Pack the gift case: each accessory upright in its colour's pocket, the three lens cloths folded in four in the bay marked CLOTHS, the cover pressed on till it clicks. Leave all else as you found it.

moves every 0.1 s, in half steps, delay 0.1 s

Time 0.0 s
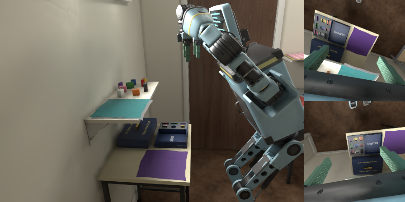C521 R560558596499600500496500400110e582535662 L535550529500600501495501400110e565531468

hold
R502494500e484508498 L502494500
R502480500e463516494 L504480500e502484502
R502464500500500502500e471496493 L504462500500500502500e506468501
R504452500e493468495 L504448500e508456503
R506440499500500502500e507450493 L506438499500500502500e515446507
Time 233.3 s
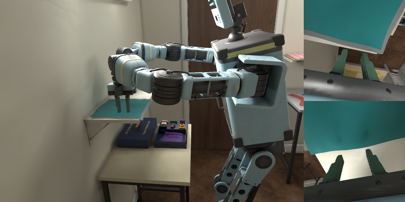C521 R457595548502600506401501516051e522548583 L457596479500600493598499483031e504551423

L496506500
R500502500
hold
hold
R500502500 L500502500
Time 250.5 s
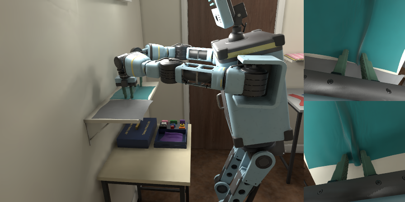C521 R465602603497599486401499516028e541555628 L455603550503599514598500482028e513554492

R500506500500500500496 L500504500500500500496
hold
L498504500
hold
R500506502500500500496 L500504500500500500496
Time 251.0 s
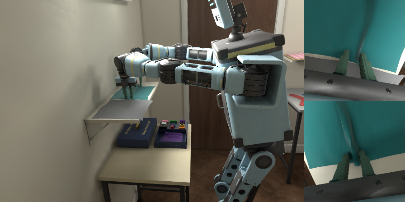C521 R465602603497599486401499516024e541555628 L455603550502599514598500482024e512554492

hold
R498506500 L498504500
hold
R498506500500500498496 L500504500500500500496
hold
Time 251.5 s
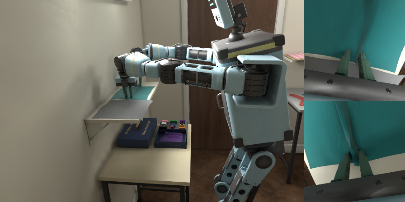C521 R465602603497599486401500516016e541555627 L456603550502599514598500482016e511554491

R500506500500500500500
R500506502
R500506502500500500496 L498504500498500498496
hold
hold
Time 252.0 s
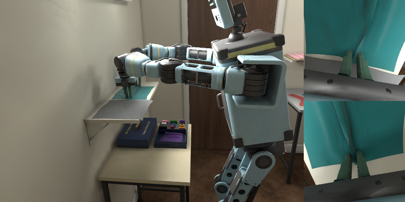C521 R465602603497599486401499516012e541555628 L455603550503599514598500482012e513554494

hold
R500506500500500500497 L498504500500500500497
hold
R500506502500500498497 L500504500500500500497
hold
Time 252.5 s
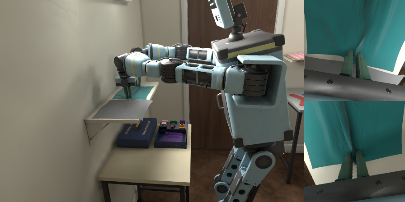C521 R465602603497599486401499516008e541555628 L455603550503599514598500482003e513554494

L498506498500500500497
hold
hold
L498506498500498498506
hold
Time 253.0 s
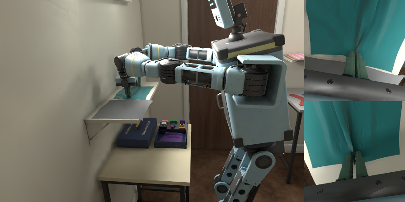C521 R465602603497599486401500516008e541555628 L455603550503599515598500483002e513554492

L498506498498500500500
hold
hold
R500502502500500500500 L500502498
R500500502500500502500 L500500498500500502500
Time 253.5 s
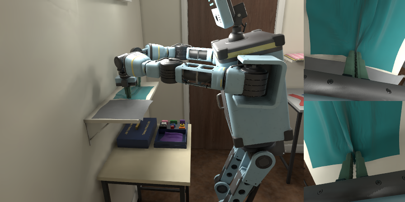C521 R465602603497599486401500516008e541555628 L455603550503599514598500482002e513554493

R502492502502500504500 L500492498500500504500
R502484500503502506500 L500484498501498506500
R504476500501502508500e514482515 L504476498501498508500
R504470500501502510500 L506472497501498510500
R506464499501502512497 L506464497503498512500
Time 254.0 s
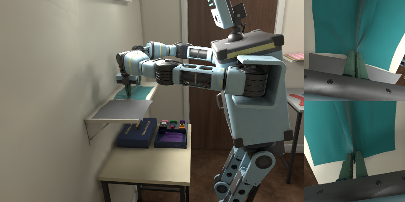C521 R466597603491599487402493517008e544553631 L456598550496599515598507484002e507553482

R506458497501502514500 L504456498503498514500
R508458499503502514500 L506458497503498514500
R506456499503502512500 L508458497501498512500
R506456497501502510500 L510456497501498512500
R508458497501502510497 L510458497501498512500
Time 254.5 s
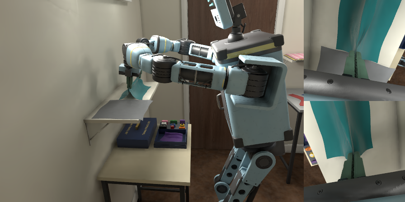C521 R468585602478597489404480519002e550548635 L458585549483597517597520486002e505546474

R510458497503502510500 L510460497503500510500
R510458497501500510500 L508458497503500508500
R508464497501500508506 L508462497501498508500
R506470499501502508500 L508468497501498508500
R504474500503502506500 L506476497501500506500
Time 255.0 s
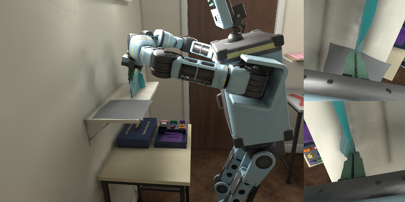C521 R470575601470595491406473520002e553545637 L460576549475595518595527487002e505541470

R504480498502500504500 L504482500500500504500
R502488498500500502500 L502488500
R500494500500500502500 L502492500500500502500
R500498500
hold
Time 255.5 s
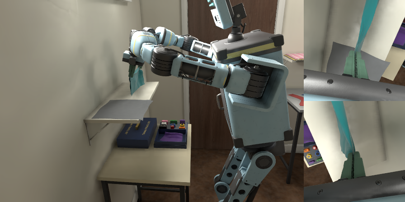C521 R471571601467594492407469520002e554543638 L461572548472594519594531487002e505538469

R500500500
hold
hold
hold
hold
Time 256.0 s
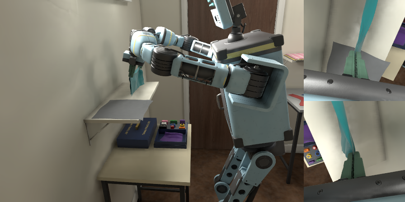C521 R471571601467594492407469520002e554543638 L461572548472594519594531487002e505538469

hold
hold
hold
hold
hold
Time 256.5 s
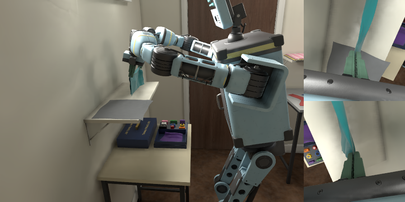C521 R471571601467594492407469520002e554543638 L461572548472594519594531487002e505538469

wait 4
R504500498 L502500498
R507500493 L507500493
R513498489 L515498486e498492480
R520498484 L520498482
R530498477 L528496475
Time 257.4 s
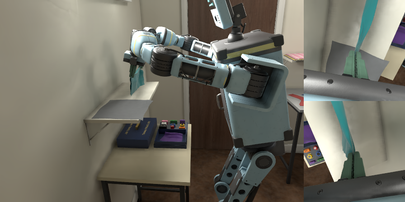C521 R473570599467594492407469520002e555543639 L463571547472594519594531488002e505537465

R537500470 L535500468
R543494464 L545496463
R550494457 L552496457
R557498450 L557496448
R563498443e513486505 L563498443
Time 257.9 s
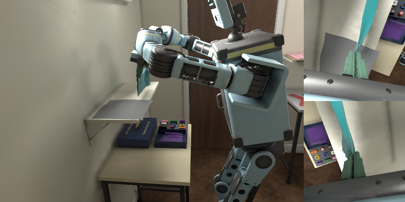C521 R485570590467594492407469520002e559542641 L475570537472594519594531488002e503537450

R564500437500500498500 L566502437
R564506435498500496500 L566506433498500496500
R561512432 L563512429
R557514430500498496500 L559516430500500496500
R557516428499498494500 L557518428499500494500
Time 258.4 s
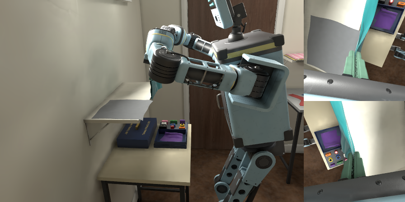C521 R502571572468594491407470520002e558539639 L493572519473594519595530487002e505538431

R555522428499500494500 L555522426
R549534431500500496500 L551534429498500496500e517512432
R542546434500500496500e463494468 L543546431498500496500
R530560439 L532560439
R520568444 L520570444
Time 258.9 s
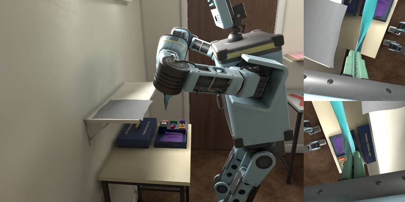C521 R515579555471595491406474520002e550538633 L506580502476595518596526487002e509541416

R511580453 L509578453
R504584459 L504582459
R500586462 L502586462
R500588462e464542465 L500586462
R498588464e468544465 L498588464
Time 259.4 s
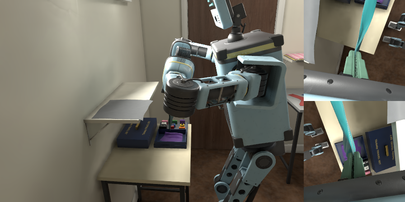C521 R518603540472596491405474520002e537548621 L510604488477596518596526487002e516558400

R497588468e473550467 L497588466
R493592475500500502500e477556470 L493590473500500502500
R490590481500500504500e481556474 L490588479500500504500
R487590487501500506500e488558479 L486590485501498506500
R483590492501502506500e492560483 L483590492501498506500
